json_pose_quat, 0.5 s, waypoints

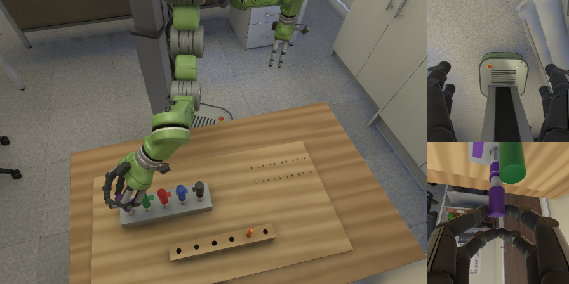R 59 -750 175, -50 -49 -71, 71 -70 -1, 18, tips 18 -18 146, 18 16 146, -18 5 143, -18 -7 143. L 384 59 79, 0 0 -100, 0 -100 0, 126, tips 18 74 147, 18 -74 147, -18 -74 147, -18 74 147. Base. Camera 354 -933 831, -13 53 -84, 96 26 2
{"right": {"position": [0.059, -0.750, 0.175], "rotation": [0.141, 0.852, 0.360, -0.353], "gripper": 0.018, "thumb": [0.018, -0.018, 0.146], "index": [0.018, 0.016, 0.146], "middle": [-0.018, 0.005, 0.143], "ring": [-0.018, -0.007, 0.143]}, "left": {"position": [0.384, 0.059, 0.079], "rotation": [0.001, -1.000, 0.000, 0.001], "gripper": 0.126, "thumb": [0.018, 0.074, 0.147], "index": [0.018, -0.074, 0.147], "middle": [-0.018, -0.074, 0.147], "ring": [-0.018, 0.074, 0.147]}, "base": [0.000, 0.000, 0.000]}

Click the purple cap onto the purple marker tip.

{"right": {"position": [0.059, -0.750, 0.158], "gripper": 0.020, "thumb": [0.018, -0.019, 0.146], "index": [0.018, 0.017, 0.146], "middle": [-0.018, 0.006, 0.143], "ring": [-0.018, -0.008, 0.143]}, "left": {"rotation": [0.000, -1.000, 0.000, 0.000]}}
